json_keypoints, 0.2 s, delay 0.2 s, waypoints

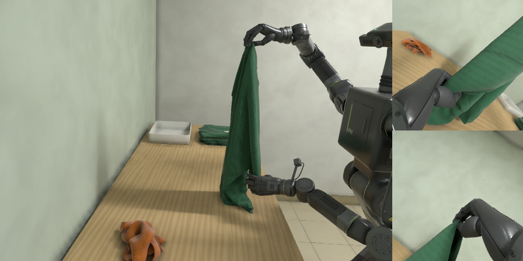R 464 -158 672, 72 20 -67, 64 18 75, 0, tips 9 53 119, 20 54 125, 2 60 127, -12 51 122, -28 52 109. L 413 -74 149, 41 -88 -23, -91 -41 -7, 0, tips 16 -50 120, 22 -60 126, 4 -57 124, -12 -53 122, -27 -55 109. Base. Camera 610 1054 678, 4 -96 -29, -100 -6 5
{"right": {"points": [377.8, -181.7, 752.4, 457.5, -159.3, 665.0, 470.4, -155.7, 679.9], "thumb": [9.0, 52.7, 118.6], "index": [19.8, 53.6, 124.6], "middle": [2.0, 60.1, 127.3], "ring": [-12.4, 50.9, 122.1], "little": [-27.9, 52.4, 109.4]}, "left": {"points": [364.1, 31.9, 175.9, 404.4, -78.1, 147.9, 422.6, -70.0, 149.3], "thumb": [16.0, -49.7, 119.9], "index": [21.7, -59.5, 126.1], "middle": [3.6, -56.9, 123.9], "ring": [-12.4, -52.8, 121.8], "little": [-27.2, -54.7, 109.3]}, "base": [0.0, 0.0, 0.000]}

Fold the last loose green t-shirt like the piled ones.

{"right": {"points": [376.2, -194.7, 752.0, 455.4, -172.7, 663.9, 468.3, -169.1, 678.7], "thumb": [19.3, 73.8, 105.4], "index": [19.6, 36.6, 116.3], "middle": [4.6, 46.1, 119.5], "ring": [-12.1, 51.4, 121.5], "little": [-27.8, 53.3, 109.4]}, "left": {"points": [382.0, 95.9, 179.9, 406.9, -21.5, 170.5, 425.7, -16.2, 174.8], "thumb": [19.5, -73.5, 105.7], "index": [19.9, -36.5, 115.9], "middle": [4.3, -50.0, 120.5], "ring": [-12.4, -53.6, 121.8]}, "base": [0.0, 0.5, 0.000]}
